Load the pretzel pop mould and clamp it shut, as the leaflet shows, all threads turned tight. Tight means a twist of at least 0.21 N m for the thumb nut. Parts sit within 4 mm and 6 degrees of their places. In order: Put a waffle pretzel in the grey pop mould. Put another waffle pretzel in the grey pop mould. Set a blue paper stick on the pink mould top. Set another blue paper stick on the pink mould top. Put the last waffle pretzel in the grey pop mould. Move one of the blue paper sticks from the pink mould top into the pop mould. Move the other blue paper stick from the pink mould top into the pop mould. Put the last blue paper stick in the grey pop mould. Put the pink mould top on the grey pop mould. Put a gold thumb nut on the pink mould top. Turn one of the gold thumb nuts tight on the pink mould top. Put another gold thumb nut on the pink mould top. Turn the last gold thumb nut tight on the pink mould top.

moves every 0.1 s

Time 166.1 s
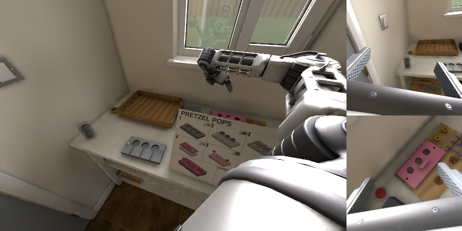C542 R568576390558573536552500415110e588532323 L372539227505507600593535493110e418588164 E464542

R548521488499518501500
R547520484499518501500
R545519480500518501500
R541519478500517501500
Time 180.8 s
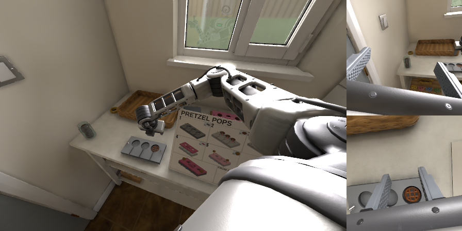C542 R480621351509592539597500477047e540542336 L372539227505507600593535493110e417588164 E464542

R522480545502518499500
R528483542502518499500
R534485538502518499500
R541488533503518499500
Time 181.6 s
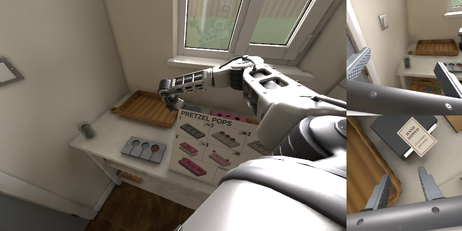C542 R512611378532589533572500430047e558536335 L372539227505507600593535493110e418588164 E464542

R555501502502518498500
R555503497501518498500
R555505494501518497500
R554506492501518497500
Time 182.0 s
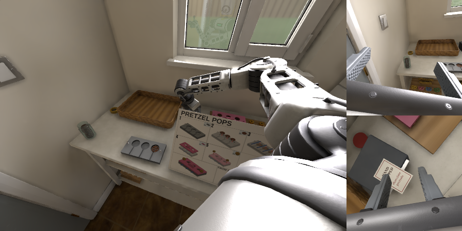C542 R536612378542587525551500414047e571537332 L372539227505507600593535493110e418588164 E464542

R554506491501518497500
R554506490501518497500
R554508489501517497500
R553508488501517497500
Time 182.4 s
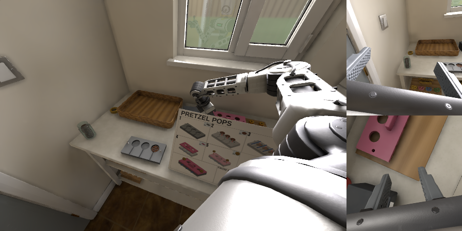C542 R559615374551585514526500404047e583537326 L372539227505507600593535493110e418588164 E464542

R552508488500518497500
R552509487500518497500
R552510487500518497500
R552510487500518497500
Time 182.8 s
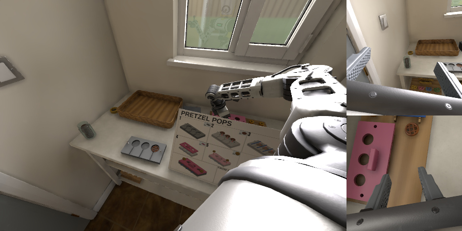C542 R582619368557582500500500400047e591538320 L372539227505507600593535493110e418588164 E464542

R551511487500517497500
R547511488500516497500
R542511490499514498500
R532511494500509499500
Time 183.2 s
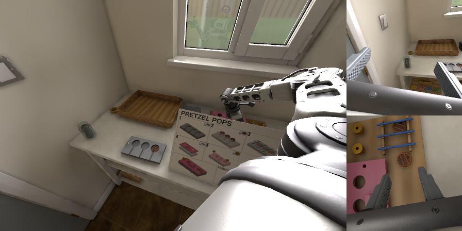C542 R602624364558580486476500403047e594538317 L372539227505507600593535493110e417588164 E464542

R522510496
R511506498
hold
hold
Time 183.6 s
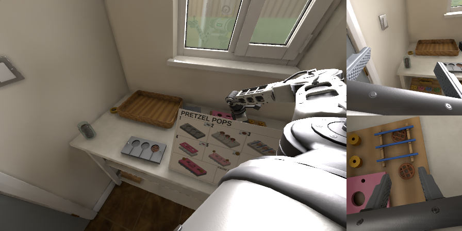C542 R608627362558580484473500404047e595539317 L372539227505507600593535493110e418588164 E464542

hold
hold
R505509498500501500500
R510518496
R512522495499502500500e491507508
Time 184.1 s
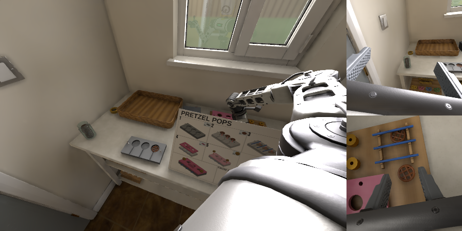C542 R611630362558580484472500404047e594540317 L372539227505507600593535493110e418588164 E464542

R510521496e490506508
R507518498500501500500
R505516497
R503512498
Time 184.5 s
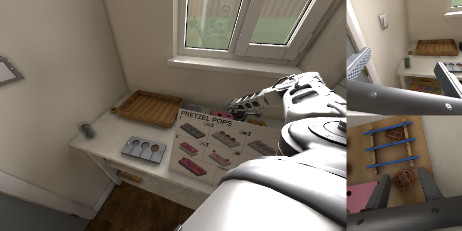C542 R614638360557580482470500405047e590543320 L372538227505507600593535493110e417588164 E464542

R502508499
R500504500
hold
hold
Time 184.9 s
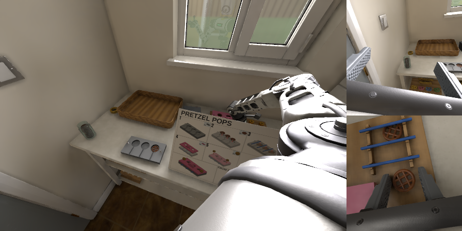C542 R614640360557580482470500404047e589544321 L372538227505507600593535493110e417588164 E464542

R500500500500500500489
hold
hold
hold
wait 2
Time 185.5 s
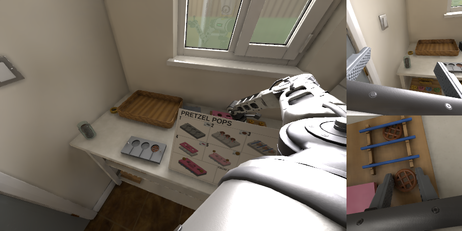C542 R614640360557580482470500404038e589544321 L372538227505507600593535493110e417588164 E464542

R500492500
R499483501
R492472502
R482465503
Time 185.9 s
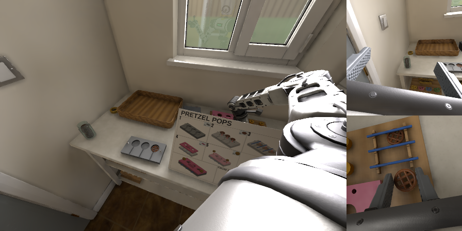C542 R612632361557580482471500404038e593541319 L372538227505507600593535493110e417588164 E464542

R470464505
R461468507
R454474509
R450479510
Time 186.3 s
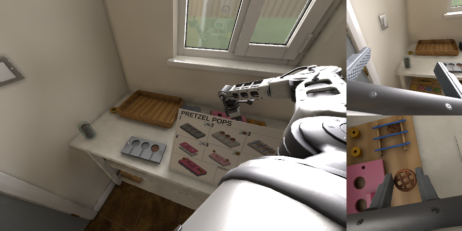C542 R595619364557580482471500404038e593537318 L372538227505507600593535493110e417588164 E464542

R449483510500501500500
R448485510500500500500
R448488510500498500500
R448490511500495501500e471499518
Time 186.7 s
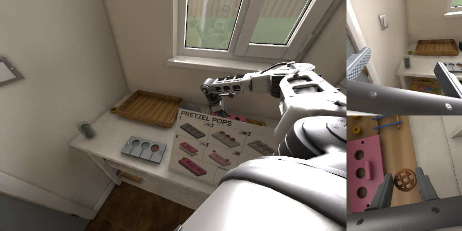C542 R573613368558580483472500404038e584538325 L372538227505507600593535493110e417588164 E464542

R447491511500490501500e471497516
R447492511500485500500e469497515
R447494510500483500500
R447496509500483500500
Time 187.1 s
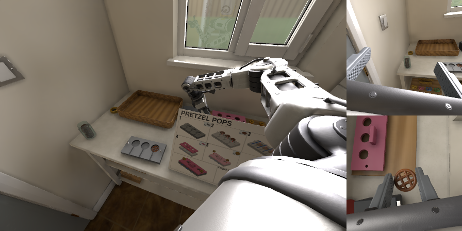C542 R550609372559580496494500400038e570537332 L372538227505507600593535493110e417588164 E464542

R446498508500483500500
R446499506500483500500
R446501504500483501500
R446502501500482501500
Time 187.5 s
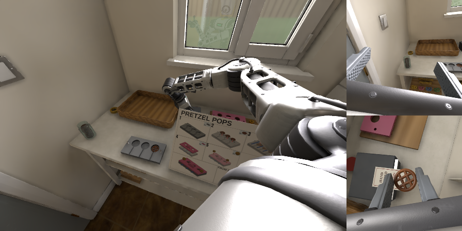C542 R526609374558581511519500402038e555538336 L372538227505507600593535493110e417588164 E464542

R446503498500482500500
R446505494500483500500
R447507489500483500500
R448508485501482500500
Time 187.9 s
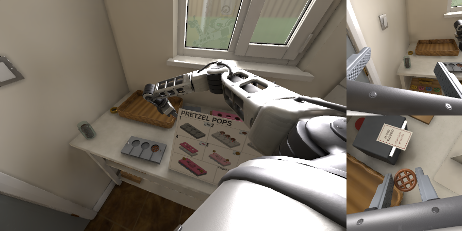C542 R503612371554580526544500410038e539540336 L372538227505507600593535493110e417588164 E464542

R451510481501482500500e468503495
R453512477500483500500e468505494
R455513473500483500500e470506492
R457513469500482500500e471508491
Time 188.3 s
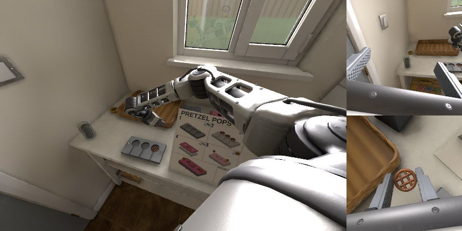C542 R483617360545580540566500425038e525543333 L372539227505507600593535493110e418589164 E464542

R459514466500482500500e473507490
R463517465500483500500
R467516467500484500500
R471516470500486500500
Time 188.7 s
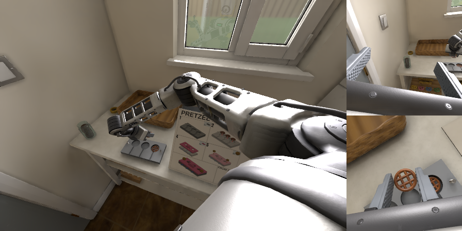C542 R468623346535580550582500443038e514546328 L372538227505507600593535493110e417588164 E464542

R480517477500491500500
R488516486500495501500
R495510494
hold
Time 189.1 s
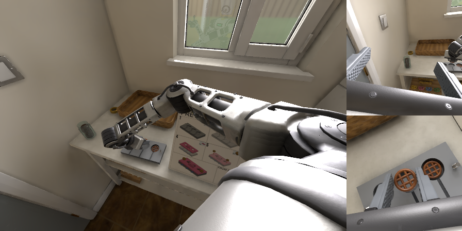C542 R463628340531580552586500449038e508550325 L372538227505507600593535493110e417588164 E464542

hold
R500508500
R500515500500501500500
R500517500
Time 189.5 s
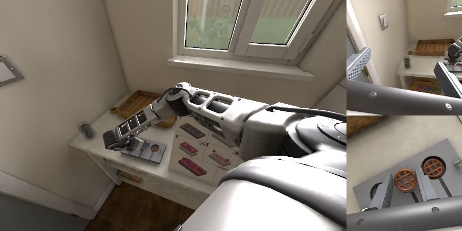C542 R463633340531580552585500448038e508552324 L372538227505507600593535493110e417588164 E464542

R500514500
R500511500
R500507500
R500504500
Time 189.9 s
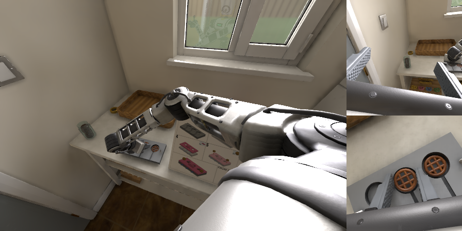C542 R463637340531580552585500448038e507555322 L372538227505507600593535493110e417588164 E464542

hold
R500500500
hold
R500500500500500500509
hold
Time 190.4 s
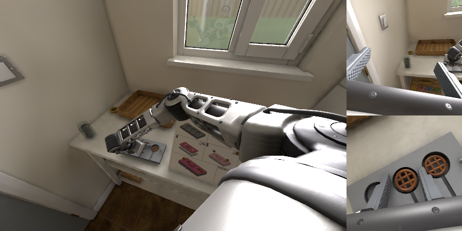C542 R463637340531580552586500448047e507555322 L372538227505507600593535493110e417588164 E464542

hold
hold
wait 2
R500490500500500500474
R500479500
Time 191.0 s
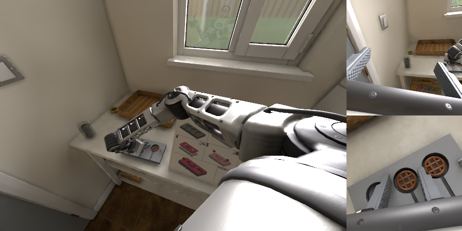C542 R463634340531580552586500448030e507555322 L372538227505507600593535493110e417588164 E464542

R501466502500501500500
R503458505
R508454513499502500500
R515455520498504501500
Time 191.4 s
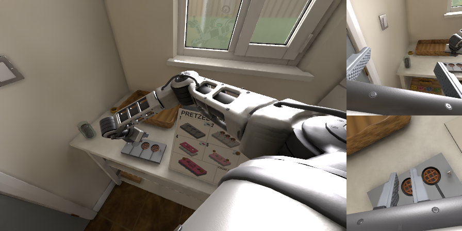C542 R466616344532580550584500446021e512545328 L372538227505507600593535493110e417588164 E464542

R523462527498505501500e529473516
R529471533498506501500e533477514
R533480536497506501500
R536487536497507502500
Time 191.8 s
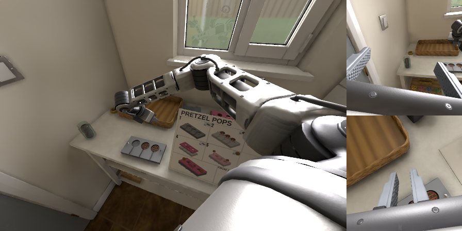C542 R478605358534583544579500439021e525535334 L372538227505507600593535493110e417588164 E464542

R540494535497508503500
R541497535497509503500
R542501534496508503500
R543504532496508504500
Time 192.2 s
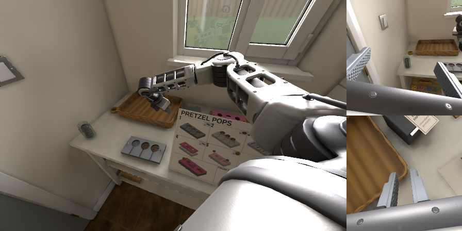C542 R496604373535587535571500430021e541534337 L372538227505507600593535493110e417588164 E464542

R544506530496507505500
R544507528495505505500
R545508527495504506500e531501497
R546510525495504506500e528500496
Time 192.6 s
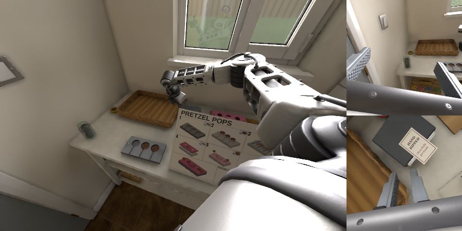C542 R515607385530592526565500424021e556535336 L372538227505507600593535493110e417588164 E464542

R547510523495503506500
R547511522496502505500
R548511520496501505500
R548511519497499504500
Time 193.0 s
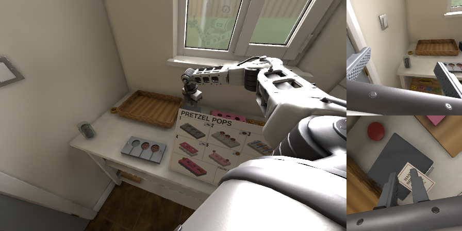C542 R536612394523595519563500423021e567536333 L372539227505507600593535493110e418588164 E464542

R550511516497498503500
R550511514497497503500
R551511511498495503500
R552512509499494502500
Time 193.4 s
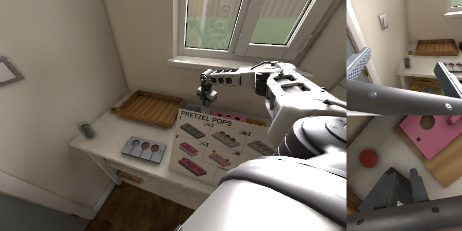C542 R557617400518597516568500427021e575539330 L372539227505507600593535493110e418588164 E464542

R552511506499493502500
R552511503499492501500
R553510499499490500500
R553509496499489500500
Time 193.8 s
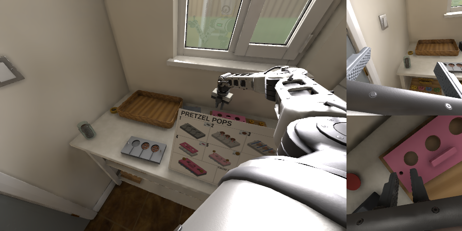C542 R580622401514598517577500436021e582541326 L372539227505507600593535493110e417588164 E464542

R553509492499489500500
R552508489500489500500
R550507484500489500500
R549505480500489500500
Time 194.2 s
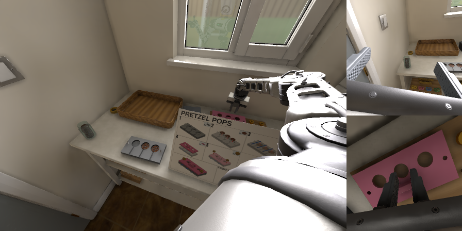C542 R602625395511598518586500449021e590542321 L372539227505507600593535493110e417588164 E464542

R548504475501489500500
R546503472501489500500
R543501468502491499500
R539500464503493498500
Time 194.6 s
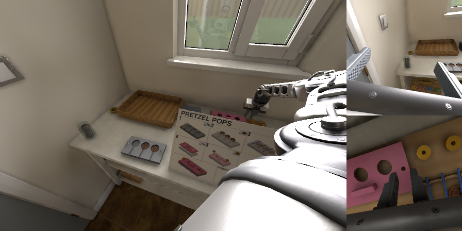C542 R621626383509597523592500462021e600537311 L372539227505507600593535493110e417588164 E464542

R537499460502494499500
R533499458502495499500e520481471 Le500500500
R528498459
R522499460501498500500
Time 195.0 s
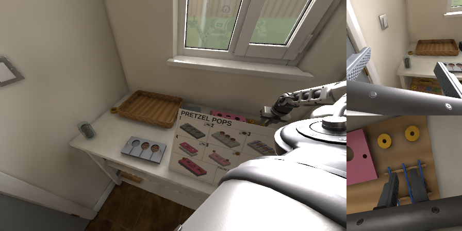C542 R635625366509596526594500467021e609529299 L372539227505507600593535493110e417588164 E464542

R516500468
R510503477
R504503489
hold
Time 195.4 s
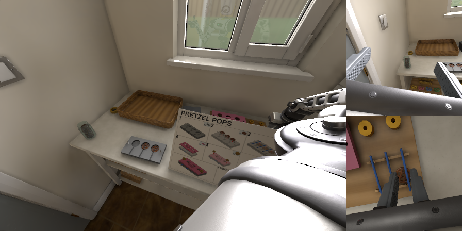C542 R639626357509596526595500468021e612526293 L372539227505507600593535493110e417588164 E464542

R500500500
hold
R500501500
R500509501
R500518502
R501521503500499500500
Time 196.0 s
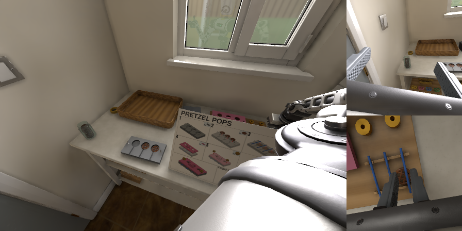C542 R639630358509596526595500468021e611528295 L372539227505507600593535493110e417588164 E464542

R501519502
R501516501
R500513500
R500510500
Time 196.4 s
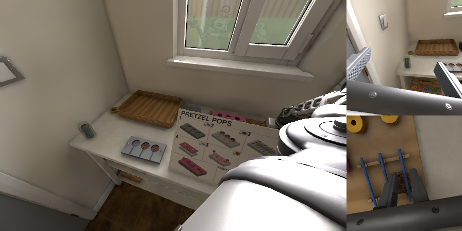C542 R639637358509596526595500469021e609533300 L372539227505507600593535493110e417588164 E464542

R500507500
R501504500
hold
R500500500
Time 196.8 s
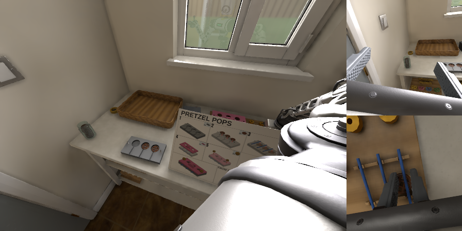C542 R639639358509596526595500469021e608534302 L372539227505507600593535493110e417588164 E464542

hold
hold
R500500500500500500485
hold
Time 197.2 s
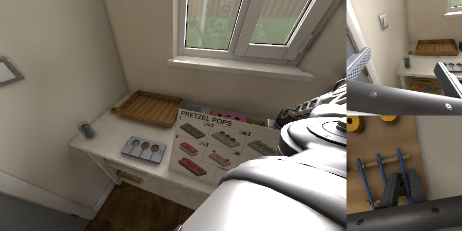C542 R639639358509596526595500469004e608534302 L372539227505507600593535493110e417588164 E464542

hold
hold
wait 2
R500493499
R499484500e505488492 Le500500500
